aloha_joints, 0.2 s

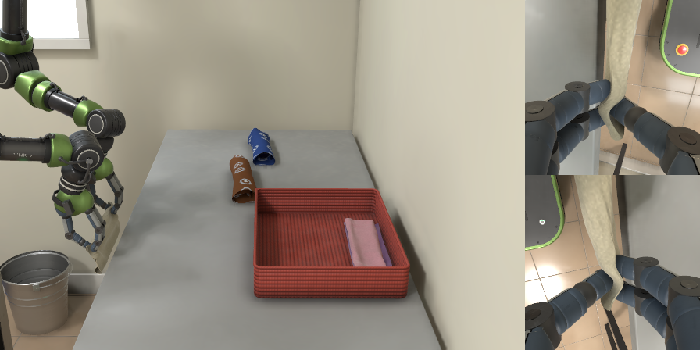R joints -29 -21 100 12 -100 29, 273 -112 856, 27 0 -96, 96 -2 27, 0, tips 0 -8 146, 12 7 147, -12 6 147. L joints -31 -21 99 12 -100 30, 272 100 856, 27 -1 -96, -96 2 -28, 0, tips 0 4 145, 12 -8 148, -12 -8 148. Torso joints 815. Base. Camera 687 -1497 1587, -1 93 -37, 100 1 0
[-0.539, -0.361, 1.736, 0.213, -1.737, 0.516, 0.00, 0.000, 0.004, 0.145, 0.012, -0.008, 0.148, -0.012, -0.008, 0.148, -0.500, -0.372, 1.747, 0.206, -1.740, 0.513, 0.00, 0.000, -0.008, 0.146, 0.012, 0.007, 0.147, -0.012, 0.006, 0.147, 0.815, 0.000, 0.000, 0.000]

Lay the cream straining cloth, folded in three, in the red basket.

[-0.517, -0.330, 1.711, 0.212, -1.775, 0.500, 0.00, 0.000, -0.024, 0.126, 0.012, 0.017, 0.135, -0.012, 0.018, 0.134, -0.473, -0.340, 1.721, 0.205, -1.778, 0.491, 0.00, 0.000, 0.021, 0.128, 0.012, -0.017, 0.135, -0.012, -0.017, 0.134, 0.815, 0.000, 0.000, 0.000]
